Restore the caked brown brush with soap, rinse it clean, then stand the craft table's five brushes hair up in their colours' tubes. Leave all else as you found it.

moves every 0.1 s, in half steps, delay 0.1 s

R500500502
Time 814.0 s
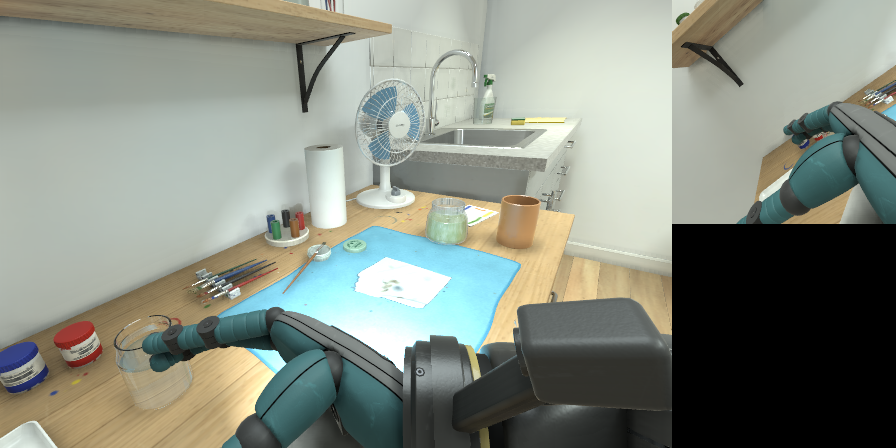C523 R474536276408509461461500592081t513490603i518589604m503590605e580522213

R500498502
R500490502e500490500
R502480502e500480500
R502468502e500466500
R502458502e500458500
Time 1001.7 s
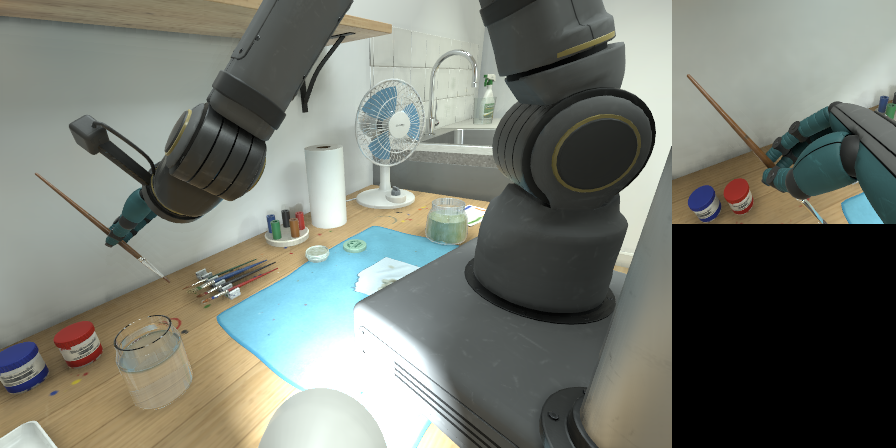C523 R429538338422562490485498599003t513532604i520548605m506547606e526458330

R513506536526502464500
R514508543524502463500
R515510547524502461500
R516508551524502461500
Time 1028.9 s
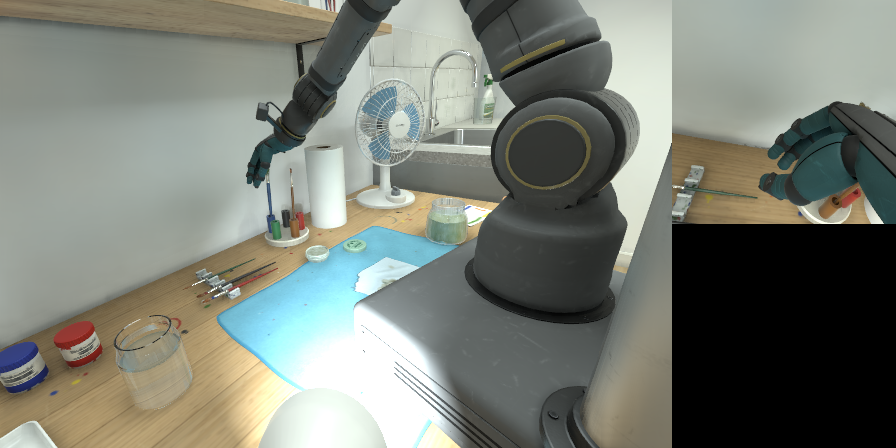C523 R452546408463590477447500585013t513526605i520553605m505552605e530460351

R465590440523476471500
R461594451524474473500
R461598464526474478500
R461598476527474482500
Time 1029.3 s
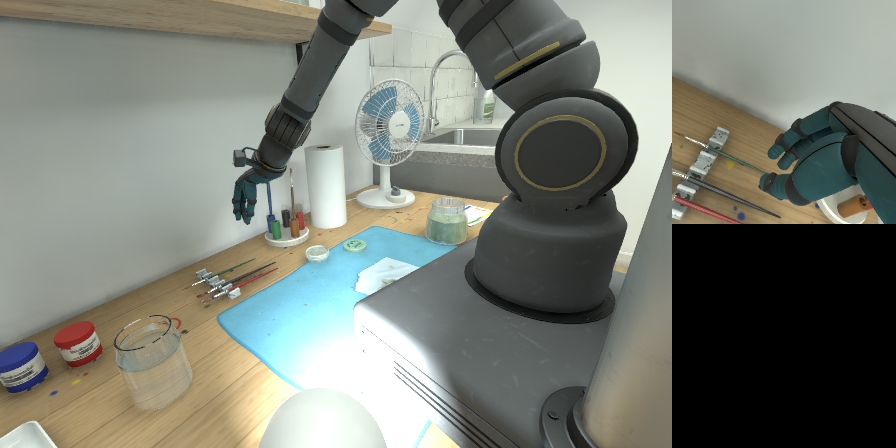C523 R445563398482597487435498576013t513526605i520553605m505552605e521465353

R468588487524476488500
R473576494522480491500
R482554497517486497500
R488536498510490500500
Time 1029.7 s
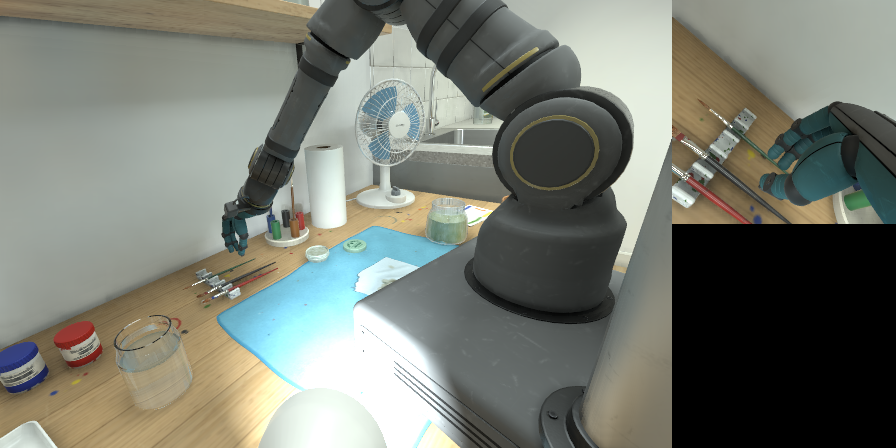C523 R440577397489599499425493566013t513526605i520553605m505552605e515474361

R496518501
R500506502502498500500
hold
hold
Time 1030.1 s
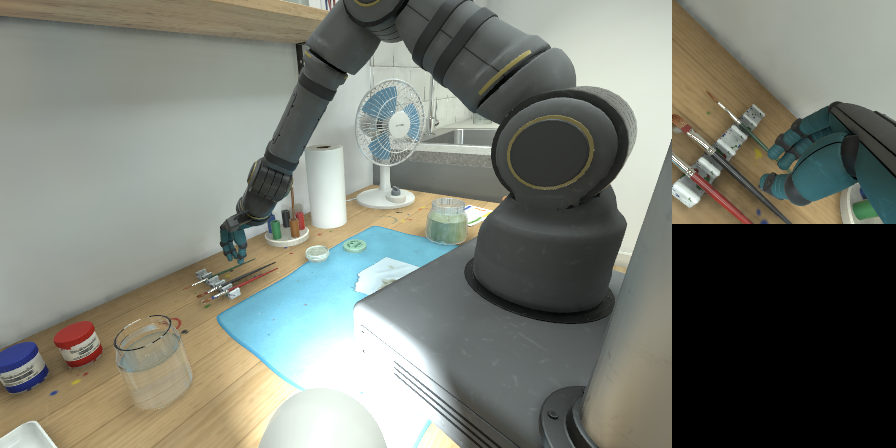C523 R440579397489599501424491564013t513526605i520553605m505552605e515476363

hold
R500506500
R500512500
R500524500
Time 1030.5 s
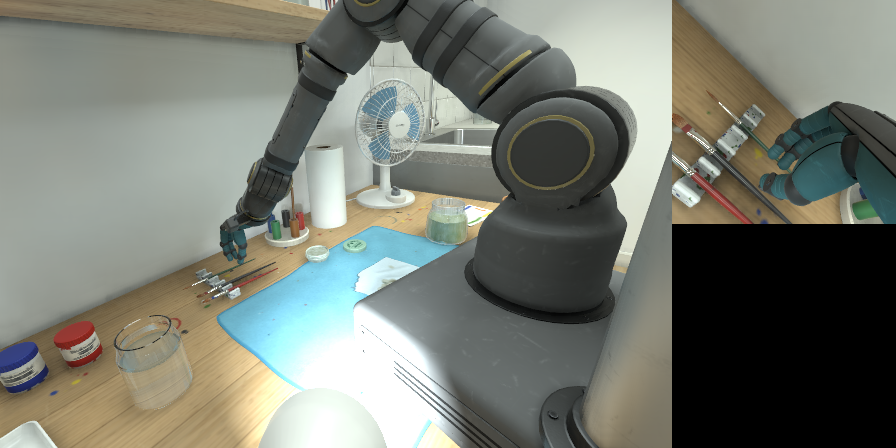C523 R440580397489599501424491564013t513526605i520553605m505552605e515477364

R500532500
R498542500
R496544499
R496538499
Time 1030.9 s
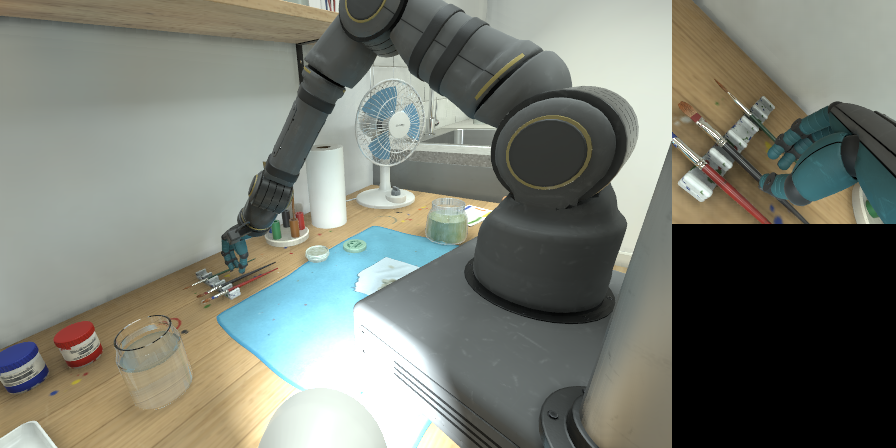C523 R439587397489599501424491564013t513526605i520553605m505552605e513482367

R498528500
R500518500
hold
R500504502
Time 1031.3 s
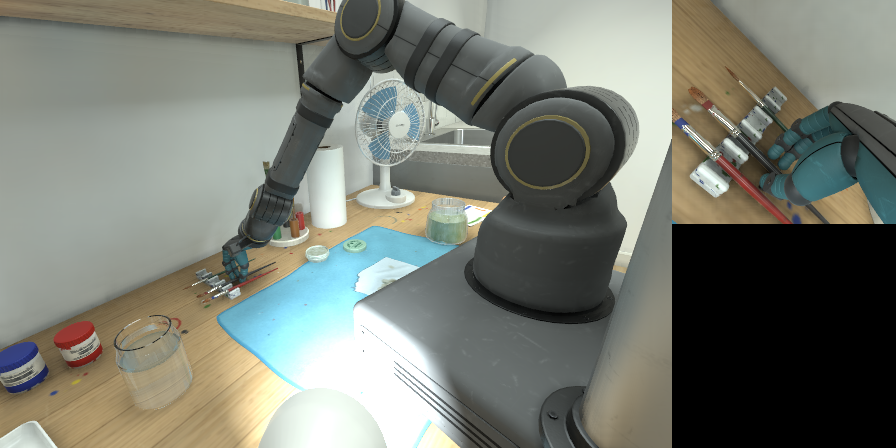C523 R439591396489599501424491564013t513526605i520553605m505552605e512485369

hold
hold
R502500500
hold
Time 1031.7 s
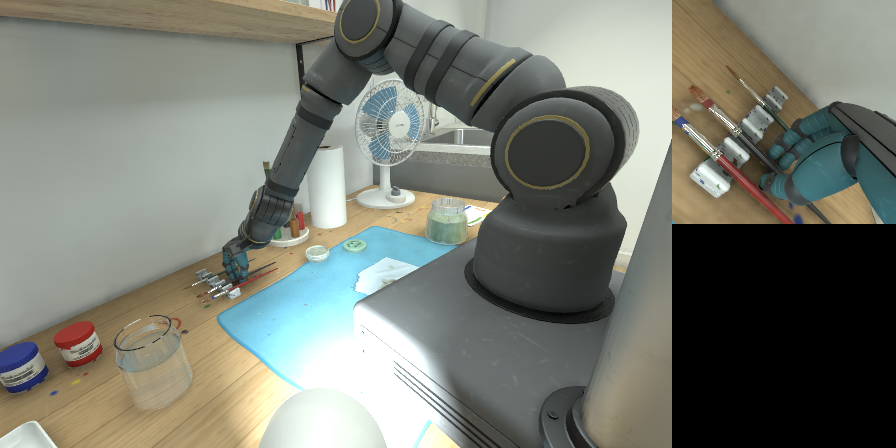C523 R439591397489599501424491564013t513526605i520553605m505552605e512485369

Rt500503500i500497500m500498500
Rt500505500i500495500m500496500
Rt500505500i500495500m500496500
Rt500505500i500495500m500496500
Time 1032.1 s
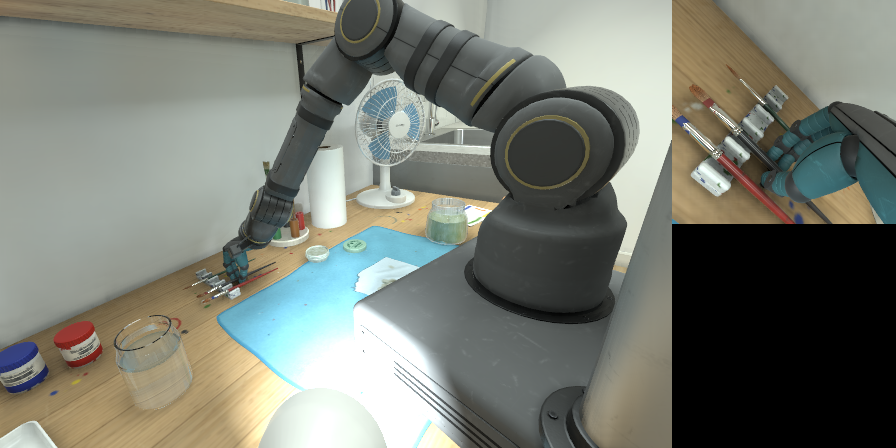C523 R439592396489599501424491564007t513530605i520549605m505550605e512485370

Rt500502500i500495500m500495500
Rt500502499i500499499m500499500
Rm500501499
hold
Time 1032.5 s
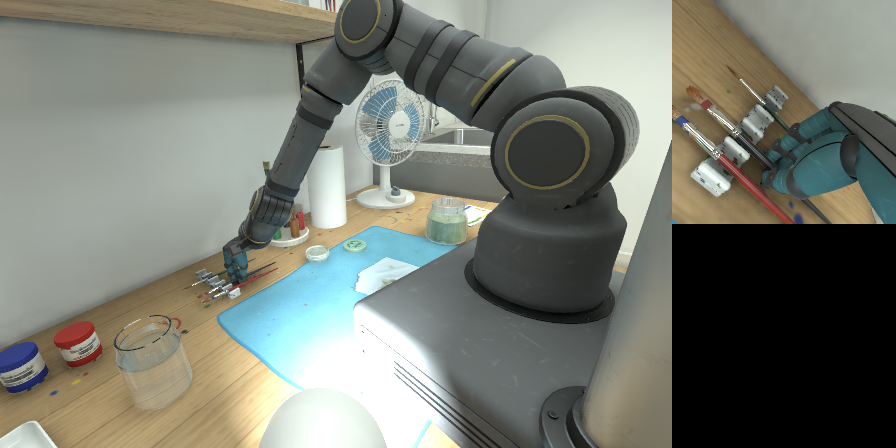C523 R439592396489599501424491564005t513530605i520547605m506548605e512485369

hold
hold
Rm500499500
Rt500501500
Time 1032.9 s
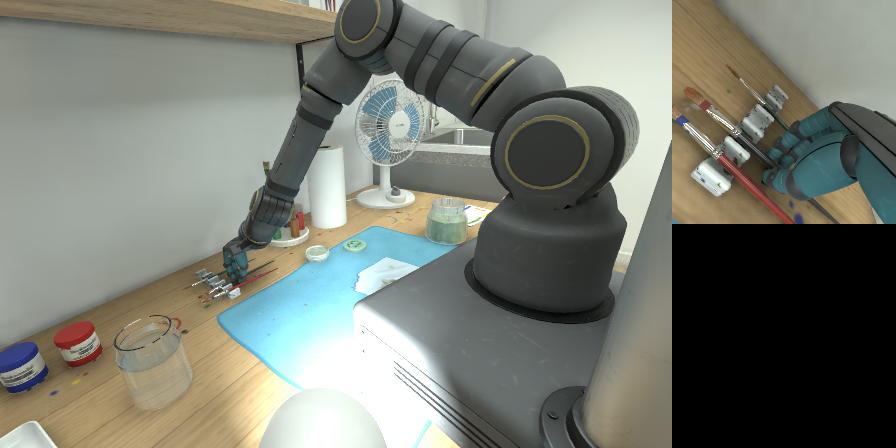C523 R439592396489599501424491564005t513531604i520548605m506549605e512485370

R502496500t500499500i500501500m500501500
Rt500498500i500502500m500502500
Rt500498500i500502500m500503500
Rt500497500i500503500
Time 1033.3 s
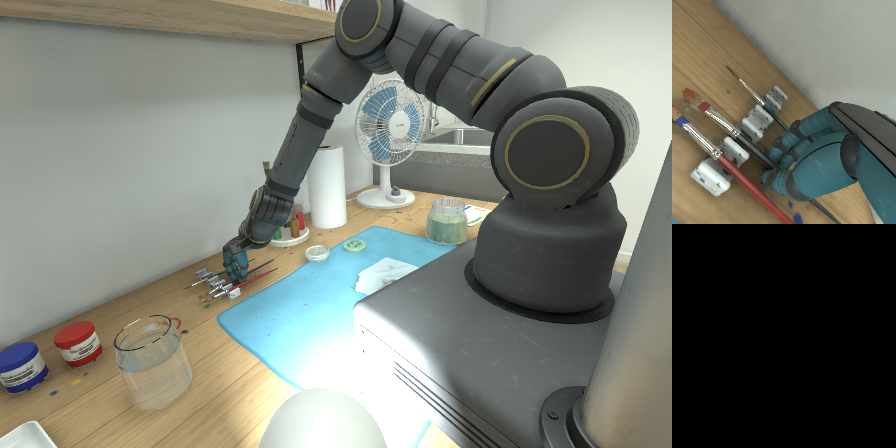C523 R439591396489599501424491564008t512529604i520550605m506551605e512485369

Rt500497500
hold
hold
hold
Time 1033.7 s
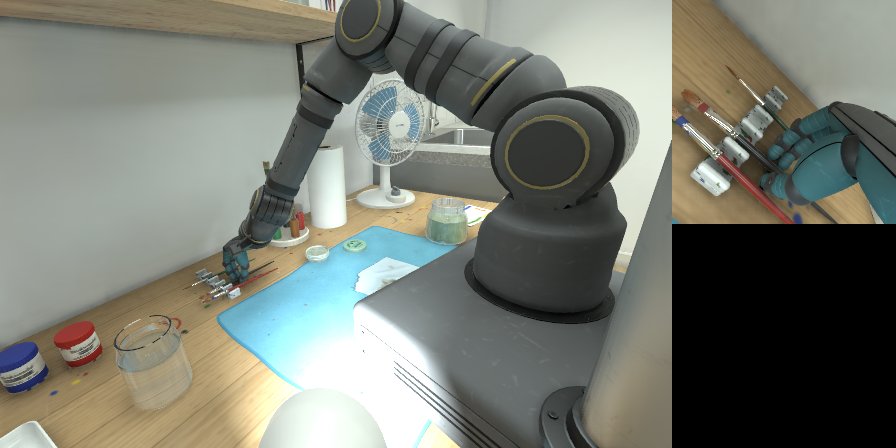C523 R439591396489599501424491564013t512527604i520552605m506552605e512485369

hold
hold
Rt500505500i500496500m500495500
hold
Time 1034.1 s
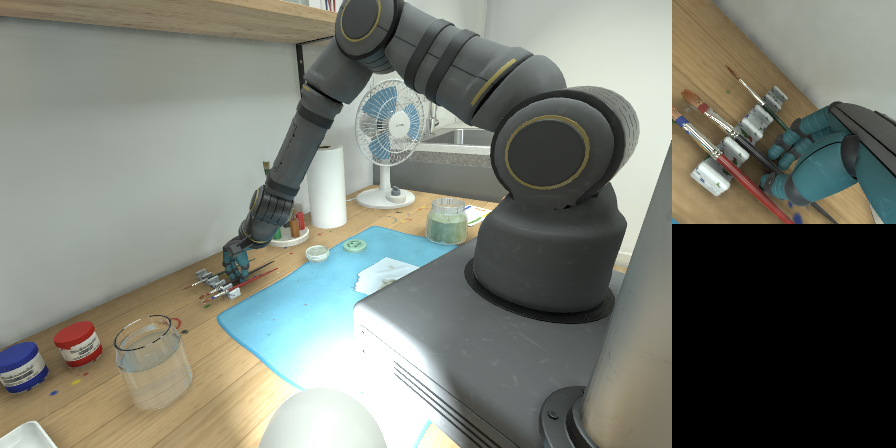C523 R439591396489599501424491564013t512527604i520552605m506552605e512485369

Rt500505500i500496500m500495500
Ri500495500
Rt501500500m499500500
R500500502t501503499i499500500m500498499
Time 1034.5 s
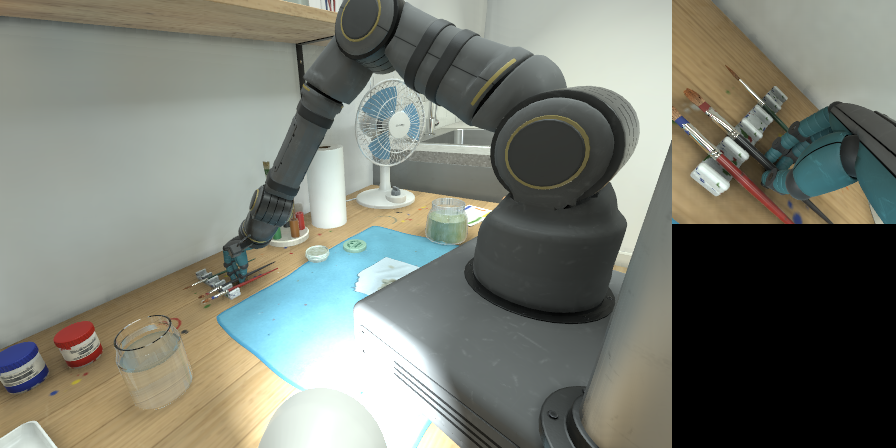C523 R439591396489599501424491564005t512530605i521547606m506548606e512485369

hold
hold
Rt500503499
hold
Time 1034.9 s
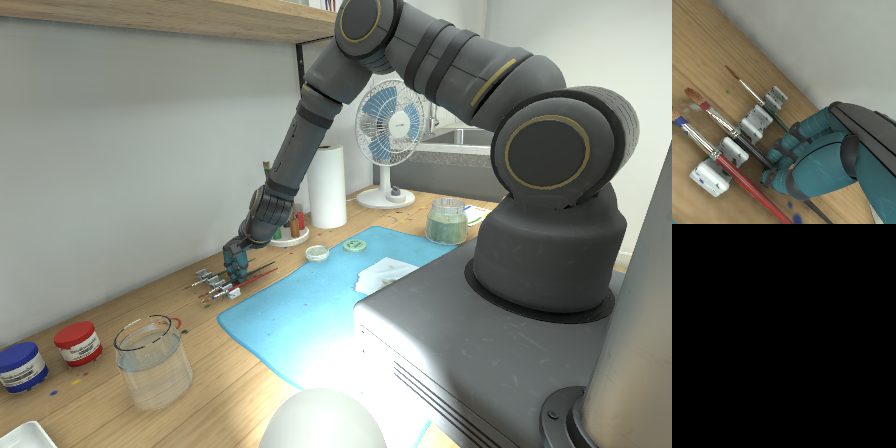C523 R439591397489599501424491564005t513530605i520548606m506548605e512485369

hold
R502492500t500504499i500498499
R502484500
R500468500
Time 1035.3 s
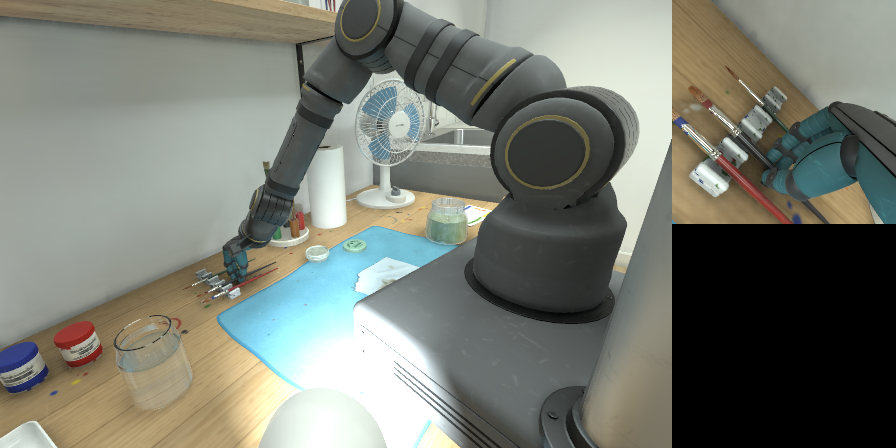C523 R439590397489599501424491564004t513531604i520548605m506548605e512484369

R500458500
R500458500
R502466500
R502480500
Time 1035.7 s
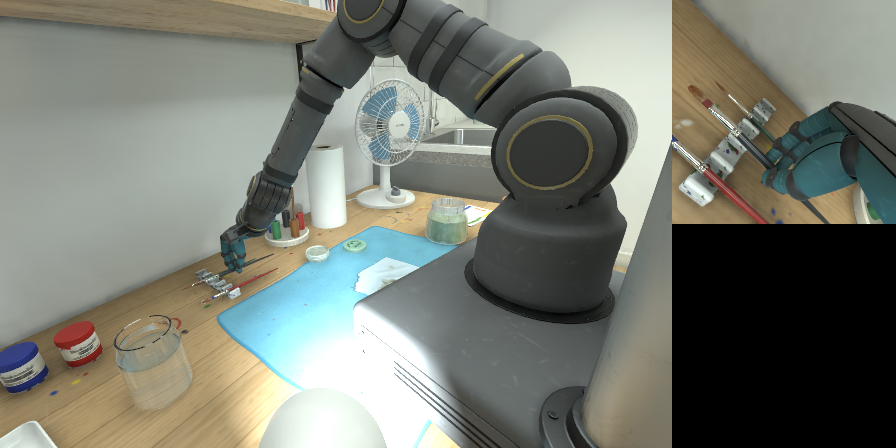C523 R439584396489599501424491564004t513531604i520548605m506548605e513479365

hold
hold
hold
R502492502500504500500
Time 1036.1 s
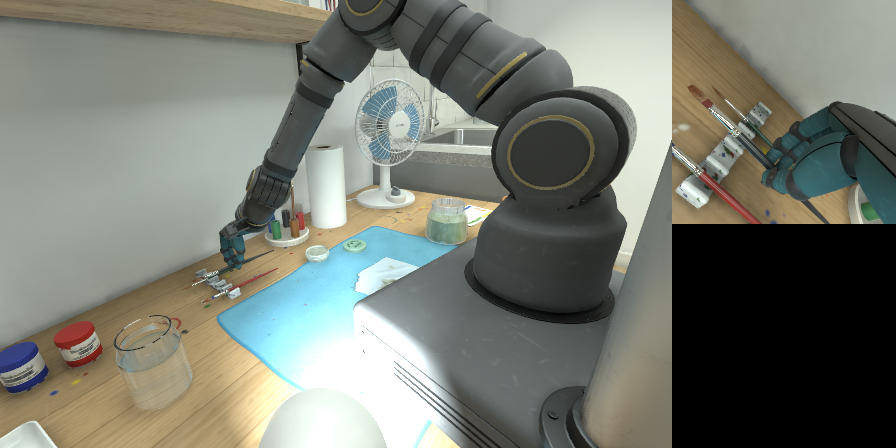C523 R439582396489599501424491564004t513531604i520548605m506548605e513478364

R502486502502508502500e503492492
R506474501503518505500e504482484
R510464502505526507500
R516452502507534509500
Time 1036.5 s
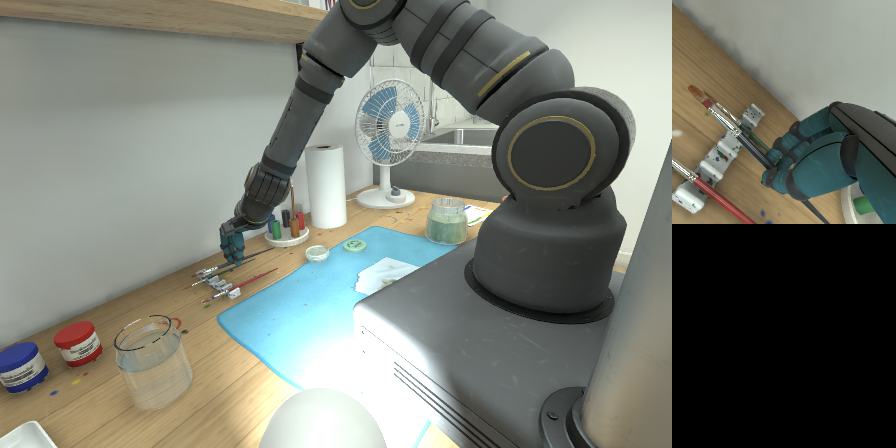C523 R440579397487599503430489570004t513531604i520548605m506548605e514476362

R521446505508538511500
R529440511510540514500
R534436513510540516500
R542432519511540518500
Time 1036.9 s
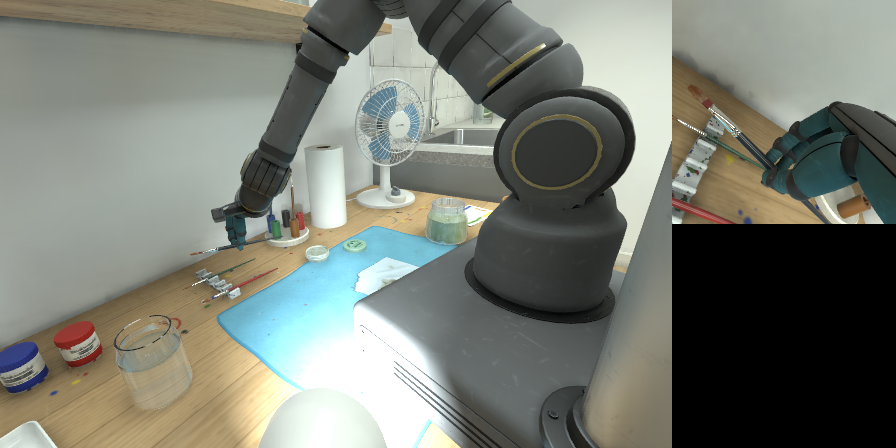C523 R444568398481597512450479584004t513531604i520548605m506548605e517469356

R545428521511538520500
R548424528513538522500
R549422534514536524500
R550420542514534526500
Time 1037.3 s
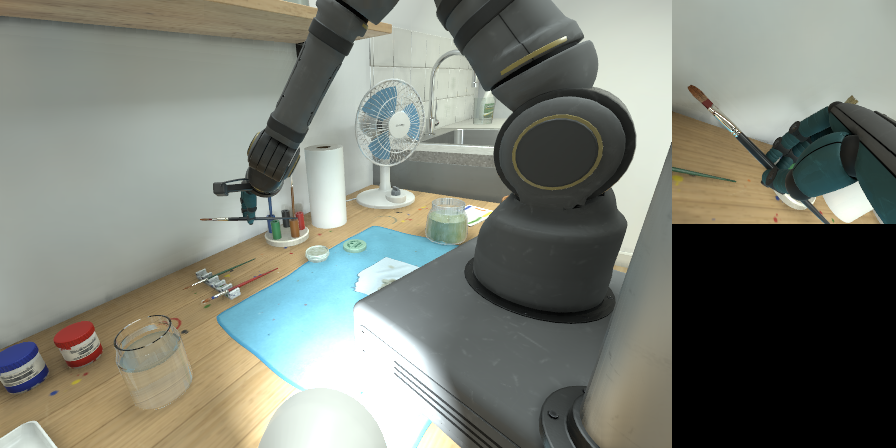C523 R452555403472593525474468591004t513531604i520548605m506548605e524463350

R551420548514532528500
R548420556514530530500
R545424562515526533500
R540428569515524535500
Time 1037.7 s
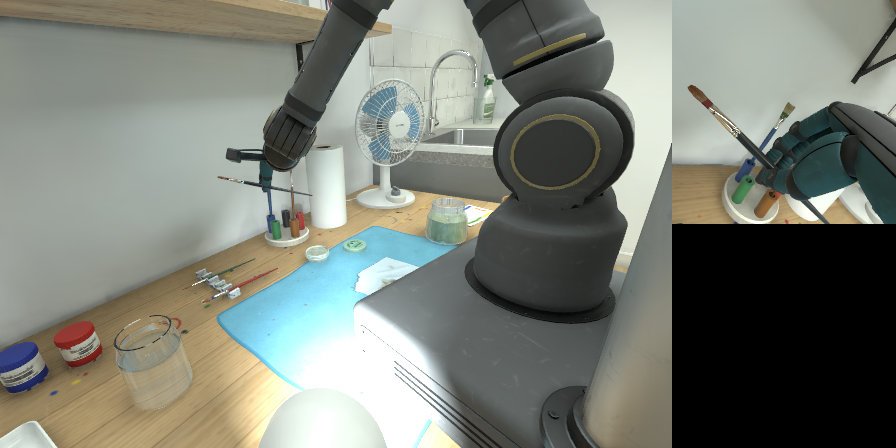C523 R459542411463585537495458591004t513531604i520548605m506548605e529459347

R537434577515520537500
R528442581512516540500
R521450584510514542500
R515460587507510544500
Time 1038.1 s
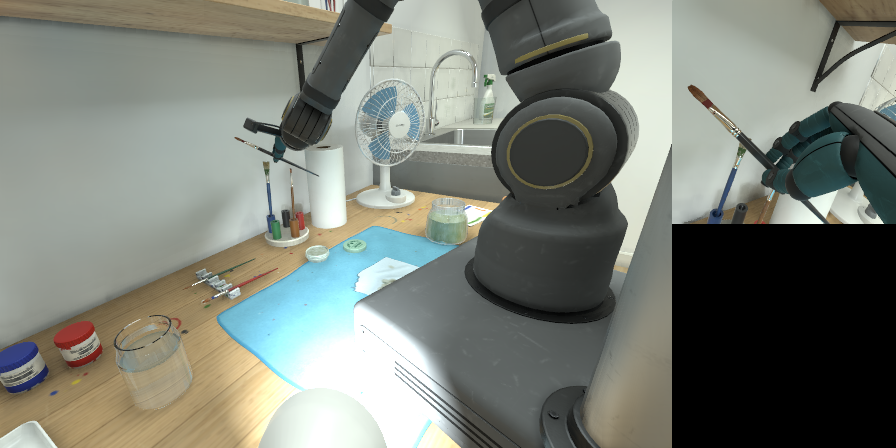C523 R465530426448570549518453586004t513531604i520548605m506548605e533458348

R509468588505508543500
R501480585503502545500
R495488582501500545500
R490498577499498546500
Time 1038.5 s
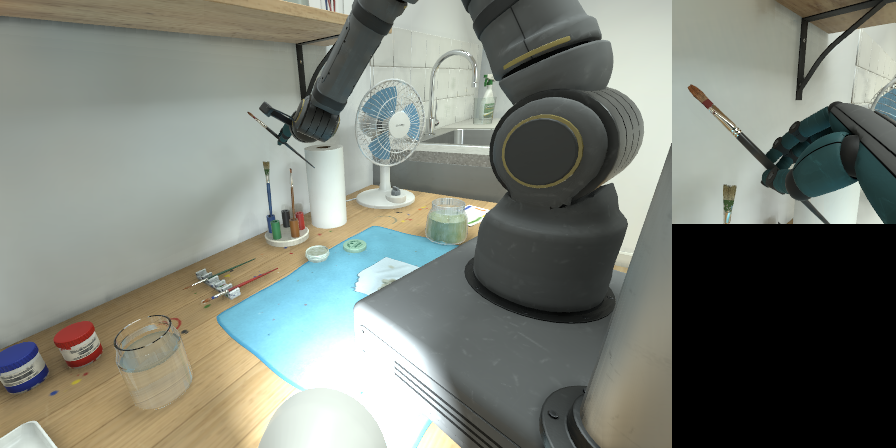C523 R465525442433552553533458584004t513531604i520548605m506548605e532461356

R486504575497496546500
R486510567495494546500
R485514560493492545500
R484518552489490545500
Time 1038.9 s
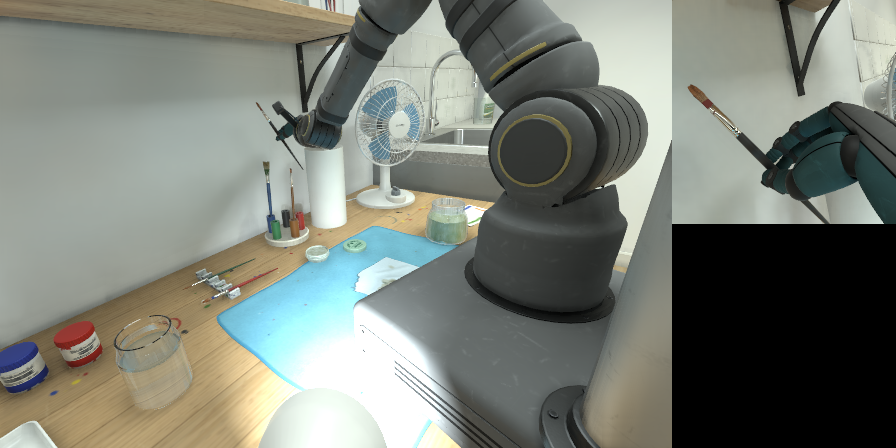C523 R462525453421536550540469586004t513531604i520548605m506548605e530466364

R485522544487490543500
R489524535485488542500
R492528527484488540500
R493534519485488534500
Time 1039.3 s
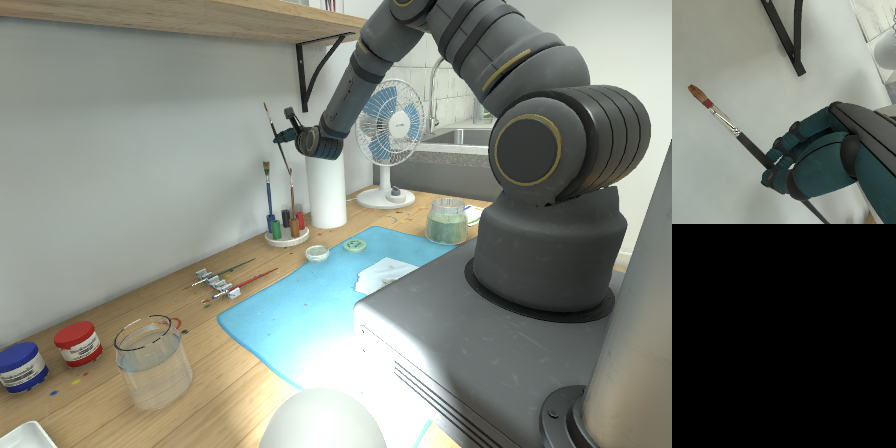C523 R459529461410515541540489591004t513531604i520548605m506548605e531476375

R496544512486490528500
R499556506491494521500
R500566502494496513500
R500568500
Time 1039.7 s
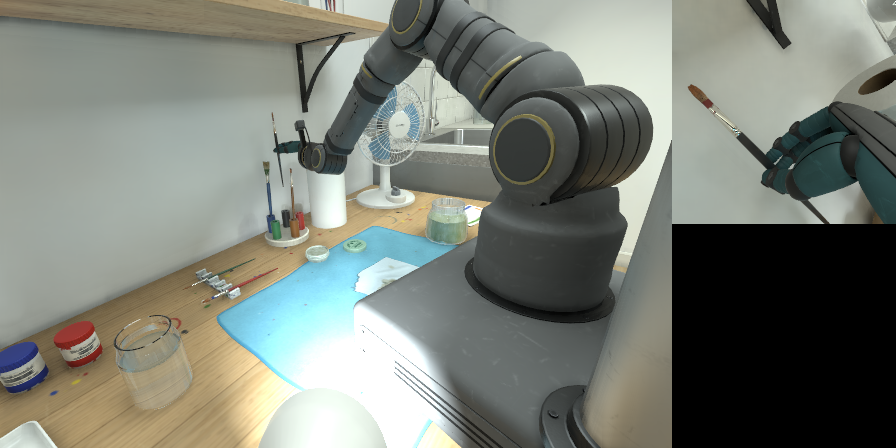C523 R458536462407505536537500593004t513531604i520548605m506548605e532481380

R502564500
R502550500
R502534500
R500516500
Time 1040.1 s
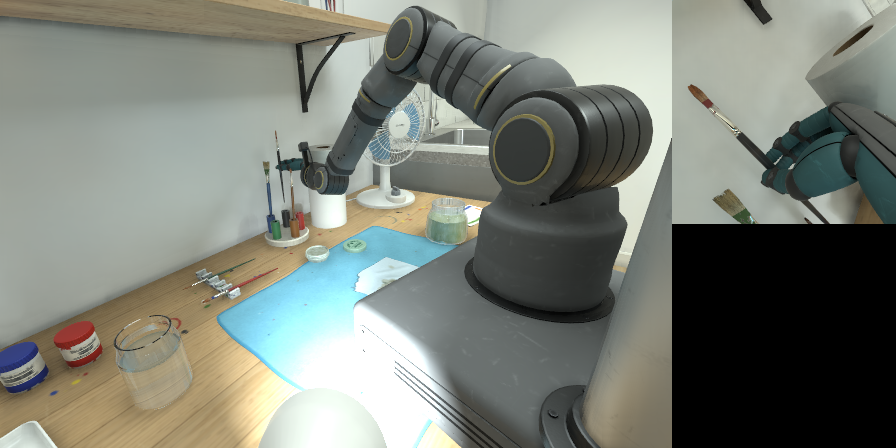C523 R458547462407504536536501593004t513531604i520548605m506548605e530490384

hold
hold
hold
R500502500
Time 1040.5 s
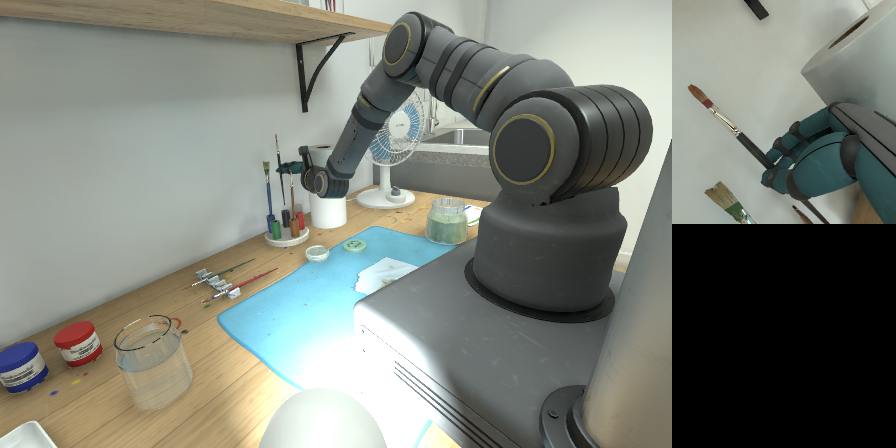C523 R458548462407504536536501593004t513531604i520548605m506548605e530490385

R500506498
R500512498
R501518496
R502524498
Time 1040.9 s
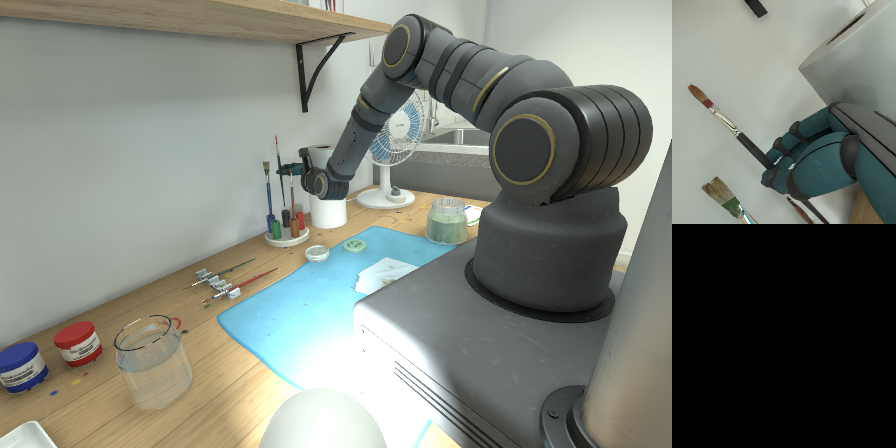C523 R458550462407504536536501593004t513531604i520548605m506548605e529491385

R502532498
R500540500
R500546500
R500546500
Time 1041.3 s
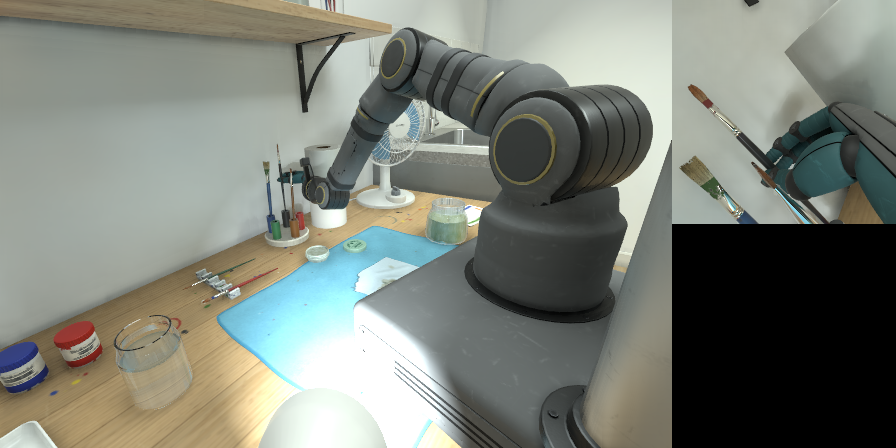C523 R458557461407504536536501593004t513531604i520548605m506548605e528497387

R502542500
R502532500
R502522500
hold
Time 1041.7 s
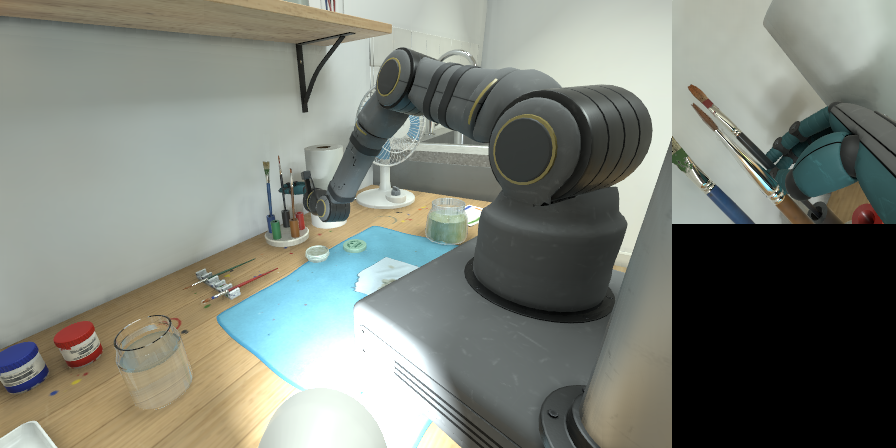C523 R458563461407504536536501593004t513531604i520548605m506548605e527502388

hold
hold
Rt499503499i500499500
Rt500501500m500499500
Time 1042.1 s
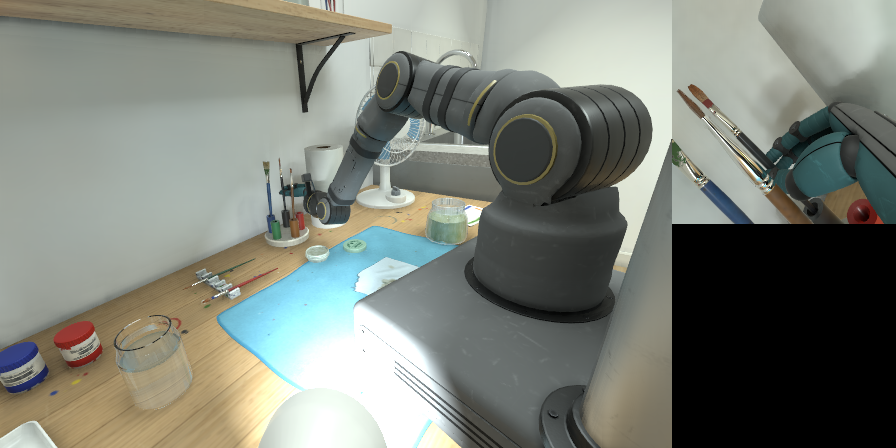C523 R458564461407504536536501593004t512531604i520548605m506548605e527502388

Rt500499500i500501500m500501500
Rt500499500m500501500
Rt500498500i500502500m500502500
Rt500497500i500503500m500503500
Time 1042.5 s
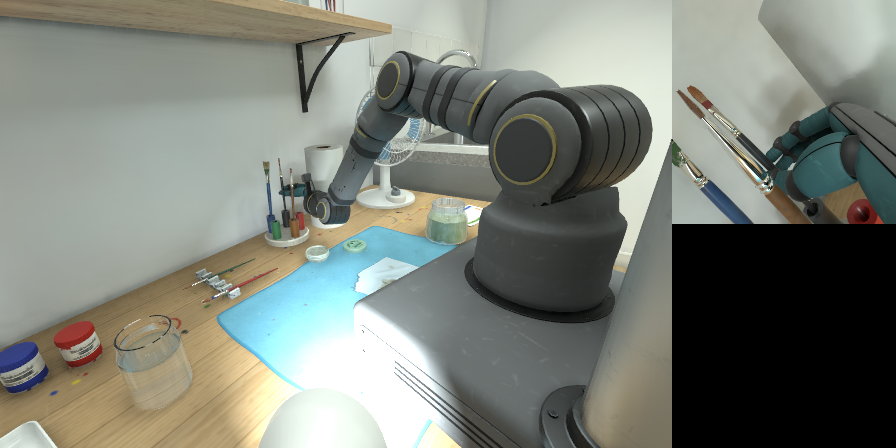C523 R458564461407504536536501593007t512529605i520549605m506549606e527502388

Ri500503500m500504500
hold
hold
hold
